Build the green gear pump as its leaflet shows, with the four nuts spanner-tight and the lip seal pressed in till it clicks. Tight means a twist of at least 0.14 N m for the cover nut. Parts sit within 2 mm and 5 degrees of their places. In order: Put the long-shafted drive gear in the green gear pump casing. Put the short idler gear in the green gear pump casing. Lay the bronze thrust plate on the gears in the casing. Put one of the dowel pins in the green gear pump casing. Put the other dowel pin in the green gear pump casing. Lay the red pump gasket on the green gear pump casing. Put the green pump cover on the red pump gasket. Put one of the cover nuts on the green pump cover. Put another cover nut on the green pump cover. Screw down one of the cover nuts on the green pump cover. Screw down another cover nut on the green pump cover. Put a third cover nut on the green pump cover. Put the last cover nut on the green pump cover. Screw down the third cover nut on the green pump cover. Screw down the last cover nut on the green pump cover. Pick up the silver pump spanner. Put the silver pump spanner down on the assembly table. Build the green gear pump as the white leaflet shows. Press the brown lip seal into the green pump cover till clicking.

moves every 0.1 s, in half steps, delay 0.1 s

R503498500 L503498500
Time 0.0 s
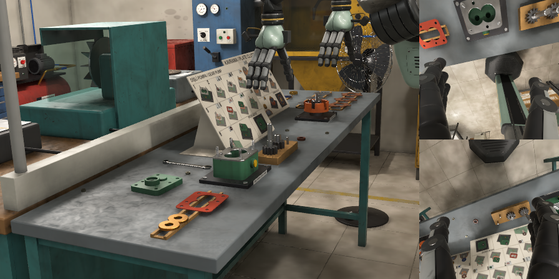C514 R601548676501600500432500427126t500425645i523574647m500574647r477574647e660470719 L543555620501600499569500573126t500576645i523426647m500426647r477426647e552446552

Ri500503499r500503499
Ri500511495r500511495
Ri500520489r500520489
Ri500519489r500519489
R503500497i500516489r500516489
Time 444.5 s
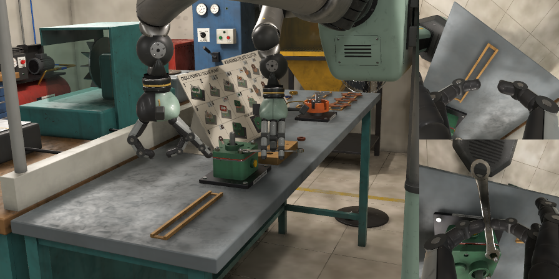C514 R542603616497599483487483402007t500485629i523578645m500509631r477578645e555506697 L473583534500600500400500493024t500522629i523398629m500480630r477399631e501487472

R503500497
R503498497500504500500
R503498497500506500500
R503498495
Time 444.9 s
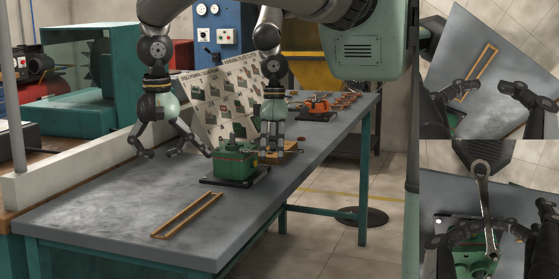C514 R542603615496599484483483403007t500485629i523578645m500509631r477578645e554507696 L473583534500600500400500493024t500522629i523398629m500480630r477399631e501487472

R503498495500504500500
R503498497500506500500
R503500497
R502498499498502501500
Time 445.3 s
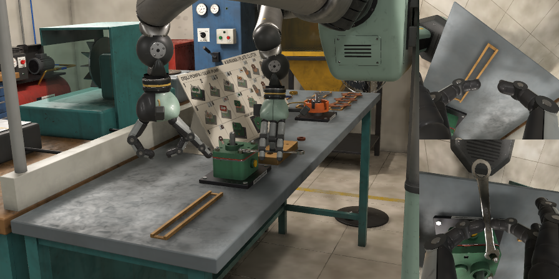C514 R543603614496599484479484404007t500485629i523578645m500509631r477578645e553507695 L473583534500600500400500493024t500522629i523398629m500480630r477399631e501487472

R501498502
hold
R501498504
R501498504
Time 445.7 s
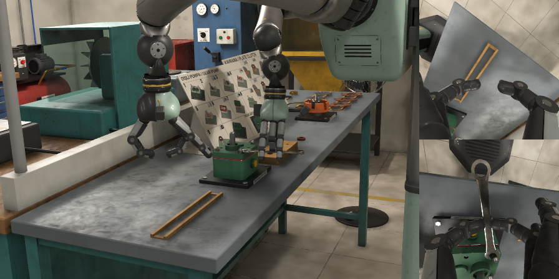C514 R542603614495599483479483404007t500485629i523578645m500509631r477578645e553507695 L473583534500600500400500493024t500522629i523398629m500480630r477399631e501487472

R501498504
hold
hold
R500500500
hold
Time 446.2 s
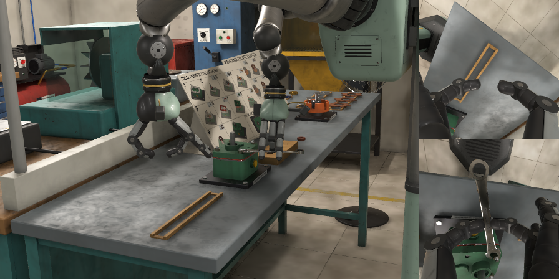C514 R542603615495599483479483404007t500485630i523578645m500509631r477578645e554507695 L473583534500600500400500493024t500522629i523398629m500480630r477399631e501487472

R501498502
hold
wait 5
R504500502
R507500502
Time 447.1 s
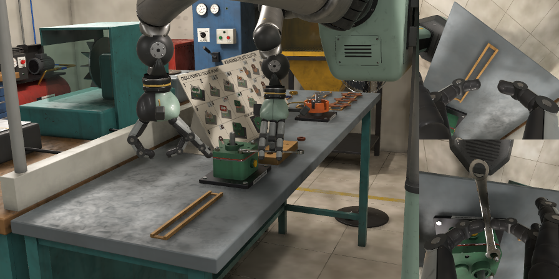C514 R542603615495599484479483404007t500485630i523578645m500509631r477578645e554507695 L473583534500600500400500493024t500522629i523398629m500480630r477399631e501487472

R510498502
hold
R506498501
hold
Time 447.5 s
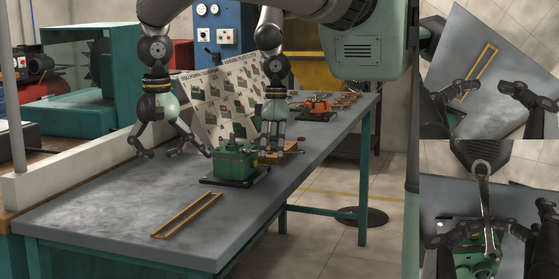C514 R543603615495599484479483404007t500485630i523578645m500509631r477578645e554507696 L473583534500600500400500493024t500522629i523398629m500480630r477399631e501487472

hold
R508498506500490500500
R516496513502480499500
R518496516502476499500
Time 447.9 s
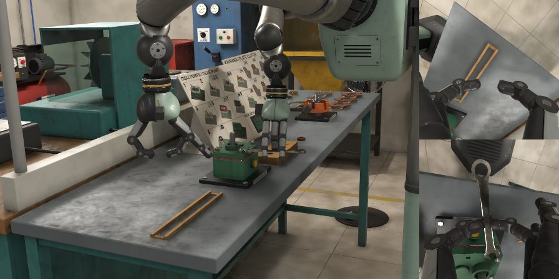C514 R544603616496599483483483403007t500485630i523578645m500509631r477578645e554507696 L473583534500600500400500493024t500522629i523398629m500480630r477399631e501487472

R515496516500476500500
R510498510500486500500
hold
hold
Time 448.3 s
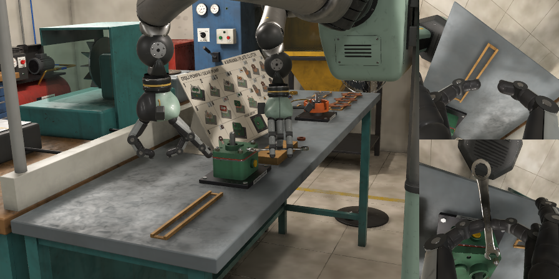C514 R547603618499599484496484401007t500485630i523578645m500509631r477578645e556506699 L473583534500600500400500493024t500522629i523398629m500480630r477399631e501487472

R503498500
hold
R498498501503498500500
R494498502
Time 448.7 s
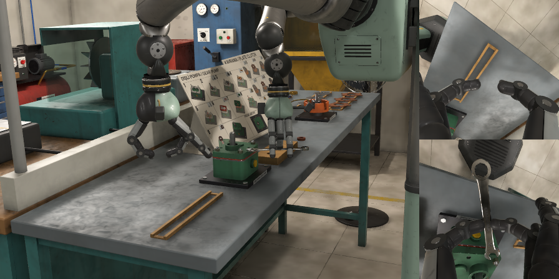C514 R546603618499599484497484401007t500485630i523578645m500509631r477578645e556506698 L473583534500600500400500493024t500522629i523398629m500480630r477399631e501487472

R491498502503498500500
R490500503504500499500
R491500502504500499500
R493500501
